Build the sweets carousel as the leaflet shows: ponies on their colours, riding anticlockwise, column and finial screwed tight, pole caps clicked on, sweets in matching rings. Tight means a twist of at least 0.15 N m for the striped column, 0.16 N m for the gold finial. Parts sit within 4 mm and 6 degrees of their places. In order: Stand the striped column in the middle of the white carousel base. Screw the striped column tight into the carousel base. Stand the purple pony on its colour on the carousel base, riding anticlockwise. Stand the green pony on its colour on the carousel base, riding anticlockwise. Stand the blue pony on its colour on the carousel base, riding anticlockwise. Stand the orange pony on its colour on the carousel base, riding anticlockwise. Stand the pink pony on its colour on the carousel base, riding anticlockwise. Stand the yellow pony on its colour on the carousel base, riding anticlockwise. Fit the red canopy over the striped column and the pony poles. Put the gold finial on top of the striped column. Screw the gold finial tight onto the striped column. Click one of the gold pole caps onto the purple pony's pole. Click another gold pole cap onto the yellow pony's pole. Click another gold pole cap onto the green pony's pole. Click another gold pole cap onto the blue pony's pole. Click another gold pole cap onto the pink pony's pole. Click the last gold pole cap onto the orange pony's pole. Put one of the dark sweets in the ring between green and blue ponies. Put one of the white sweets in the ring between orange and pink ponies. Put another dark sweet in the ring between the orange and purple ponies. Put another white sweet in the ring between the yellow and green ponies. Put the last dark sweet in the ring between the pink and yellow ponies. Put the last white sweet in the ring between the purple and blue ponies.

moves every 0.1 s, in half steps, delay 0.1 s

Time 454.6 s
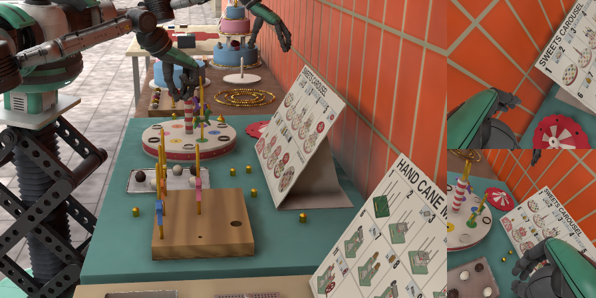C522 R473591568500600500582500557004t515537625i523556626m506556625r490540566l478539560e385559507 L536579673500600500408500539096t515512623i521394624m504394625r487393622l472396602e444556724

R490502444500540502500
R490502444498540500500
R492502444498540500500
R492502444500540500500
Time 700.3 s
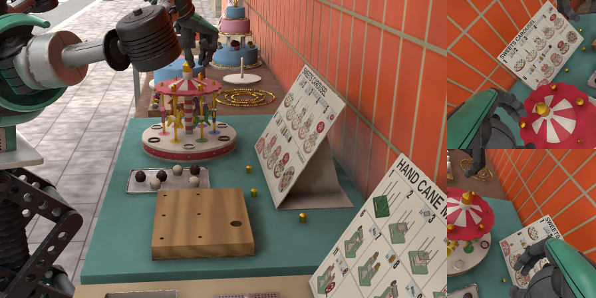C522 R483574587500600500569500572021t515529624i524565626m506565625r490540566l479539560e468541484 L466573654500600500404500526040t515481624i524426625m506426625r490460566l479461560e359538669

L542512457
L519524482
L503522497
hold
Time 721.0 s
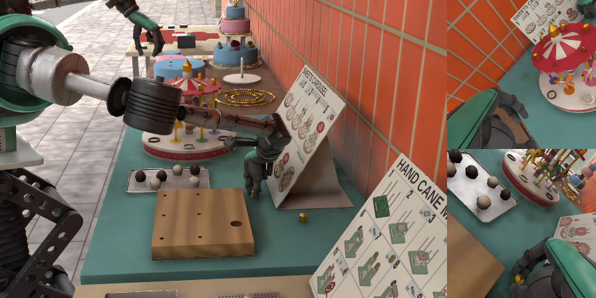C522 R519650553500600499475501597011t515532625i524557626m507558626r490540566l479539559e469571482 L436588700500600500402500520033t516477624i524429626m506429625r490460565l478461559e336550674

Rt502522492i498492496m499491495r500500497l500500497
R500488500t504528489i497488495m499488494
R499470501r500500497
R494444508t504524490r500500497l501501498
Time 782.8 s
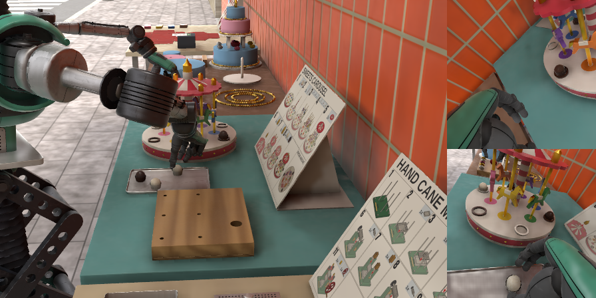C522 R468643585469594515543500590040t515519625i524574626m506575626r490540566l478539559e467566477 L448625710500600500400500510038t515480625i524427625m506427625r490459566l479461559e354563673

R499528501
R501514499
R500504500500500500500
hold
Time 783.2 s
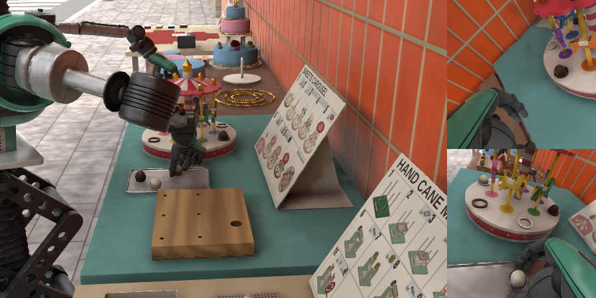C522 R468648586469594515543500590040t515519625i524574626m506575625r490540566l478539559e468569479 L449625710500600500400500510038t515480625i524427625m506427625r490459566l479461559e354563673

hold
Rt500506500i500495500m500497500
Rt500508500i500493500m500495500
Rm500495500
Rt500507500i500493500m500495500
Rt500506500i500493500m500495500
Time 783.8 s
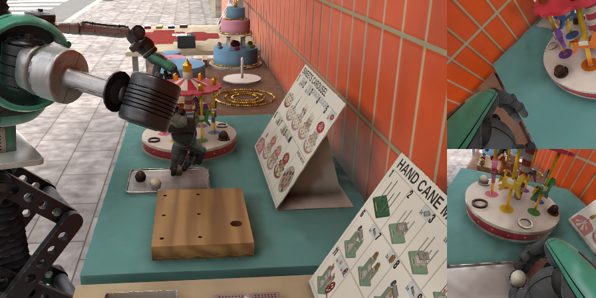C522 R468648586469594515543500590028t515526625i524567626m506570626r490540566l478539559e468569479 L449625710500600500400500510038t515480625i524427625m506427625r490459566l479461559e354563673

Rt500506500i500493500m500495500
Rt500501499i499499499m500494500
Rt501506498i499495498m500499499
Rt501509497i499494498m500498498r500500498l501500499
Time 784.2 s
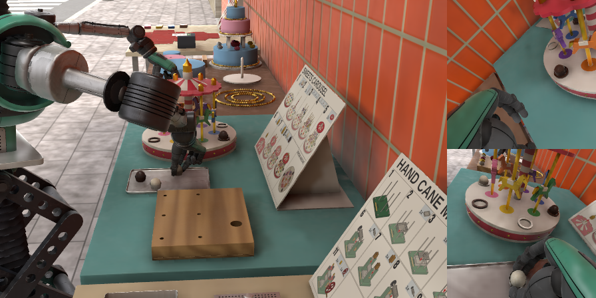C522 R468648586469594515543500590023t514527625i524564626m506565626r490540566l478539559e468569479 L449625710500600500400500510038t515480625i524427625m506427625r490459566l479461559e354563673

Rt501510498m500499499r500500497l501500498
Rt501508498
Rr500500497l500500498
hold
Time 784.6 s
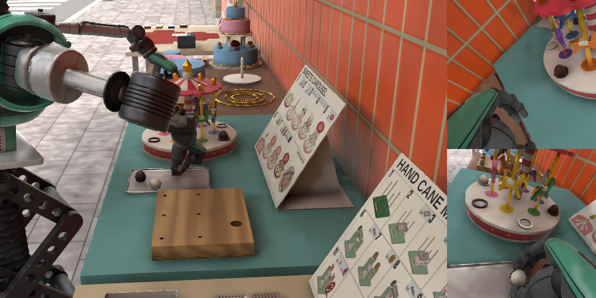C522 R468648586469594515543500590022t514528625i525564626m506566626r490540563l479539557e468569479 L449625710500600500400500510038t515480625i524427625m506427625r490459566l479461559e354563673

hold
R500482500m500497499r500501499l500501499
R499462501500502500500
R500442506500514500500e497480489
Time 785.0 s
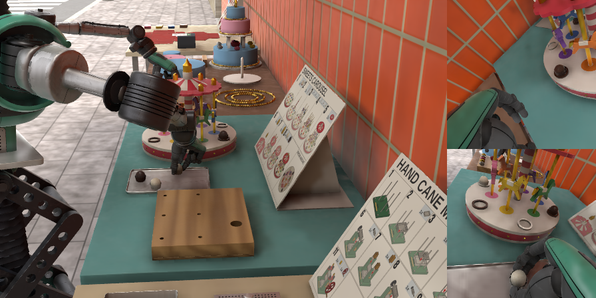C522 R468646586469594515543500590022t514528625i525564626m506566626r490540562l479540556e468568479 L449625710500600500400500510038t515480625i524427625m506427625r490459566l479461559e354563673

R503438514500526500500
R507442530500534500500
R511450545500538500500
R513460557500538500500
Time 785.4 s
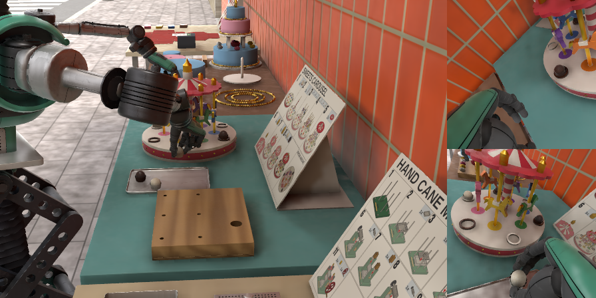C522 R468636589472594519556500583022t514528625i525564626m506566625r490541561l478540555e467566478 L448624710500600500400500510038t515480625i524427625m506427625r490459566l479461559e354563673

R513466562500538500500
R512472564500538500500t503508499r500501499
R512478564500538500500
R510496562500538500500
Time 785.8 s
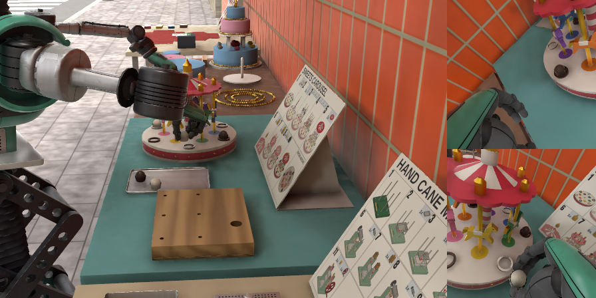C522 R472628603478594526578500563022t514528625i525564626m506566625r490541561l478541555e472567489 L449625710500600500400500510038t515480625i524427625m506427625r490459566l479461559e354563673

R506514558501536499500
R502528542501528499500e505520565
R500528528500520500500
R500518511500510500500
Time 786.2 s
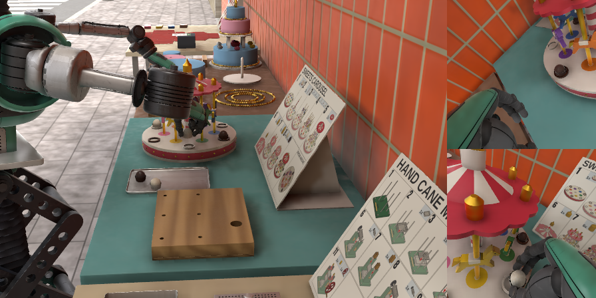C522 R473631613485594531590500544022t515528625i525564626m506566625r490542561l478541555e474571503 L449625710500600500400500510038t515480625i524427625m506427625r490459566l479461559e354563673

hold
hold
hold
hold
R499508501
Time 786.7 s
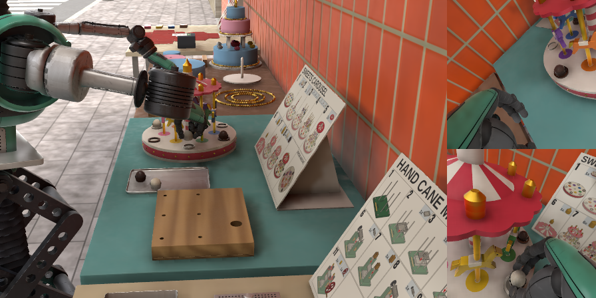C522 R473633614486594531591500542022t515528625i525564626m506566625r490542561l478541555e474572506 L449625710500600500400500510038t515480625i524427625m506427625r490459566l479461559e354563673

R499516501t501508498
R499520501
R500516500
R501514501
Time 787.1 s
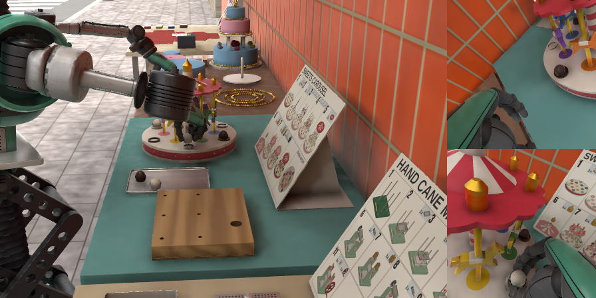C522 R473636614486594531591500542022t515528625i525564626m506566625r490542561l478541555e474573506 L449625710500600500400500510038t515480625i524427625m506427625r490459566l479461559e354563673

R503514500
R506512500
R506510500
hold
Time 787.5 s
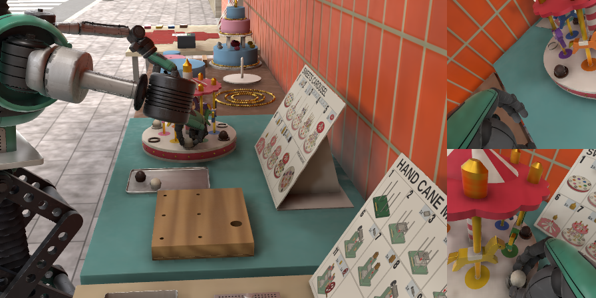C522 R473638615486594531591500542022t515528625i525564626m506565625r490542561l478541555e474575507 L449625710500600500400500510038t515480625i524427625m506427625r490459566l479461559e354563673

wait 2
R499502499
hold
Rt500504500i499497500m500499500 L501486499500496500500t500494500i500505500m500505500
R500500500t500499500i500499500m500499500 L504462496500490500500
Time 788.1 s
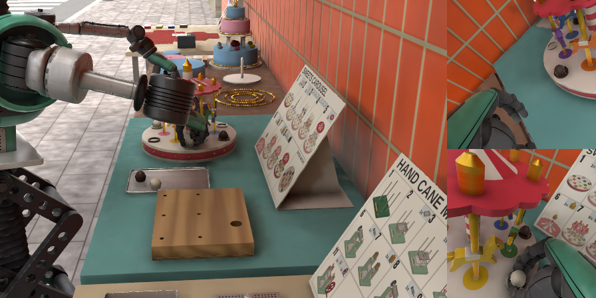C522 R474639615486594531591500542022t515528625i525564626m506566625r490542561l478541555e473575507 L448625710500600500400500510038t515480625i524427625m506427625r490459566l479461559e354563673

R499498499i500501500m500501500 L511434486501484499500t500498500i500502500m500502500
R499496499t500499499i500502499m500502500 L524414468501476499500t501491498i499504499m500504499r500500499l500500499e483448503
R499486496t500498500i500503500m500503500 L539412445500472500500t500499500i500502500m500501500r500501500l500500501e496440499
R502470490t500497500i500503500m500503500 L555426427499470501500l500500501
